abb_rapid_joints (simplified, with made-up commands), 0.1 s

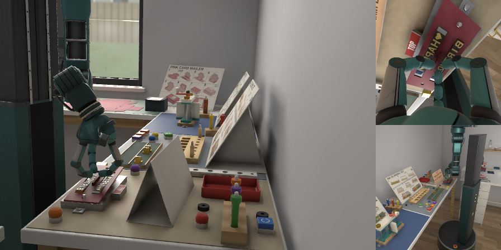R joints 57 -3 106 35 -90 114, 288 -223 48, -6 -1 -100, -97 -23 6, 18, tips 0 -17 137, 15 9 136, -15 9 136. Torso joints 826. Base. Camera 801 -990 372, -32 92 -20, 94 34 4
MoveAbsJ [57.4,-2.6,106.0,34.5,-89.8,113.7], v10, fine, tool0;
g_MoveTo 17.8;
Set_thumb [0.0,-17.4,136.5];
Set_index [14.9,8.6,136.5];
Set_middle [-14.8,8.5,136.1];
Set_torso [826.4];
Set_base [0.0,0.0,0.0];

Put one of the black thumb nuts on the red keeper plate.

MoveAbsJ [57.4,-2.8,104.2,34.6,-88.1,112.4], v80, fine, tool0;
g_MoveTo 18.3;
Set_thumb [0.0,-17.7,136.5];
Set_index [15.0,8.9,136.4];
Set_middle [-14.9,8.9,136.1];
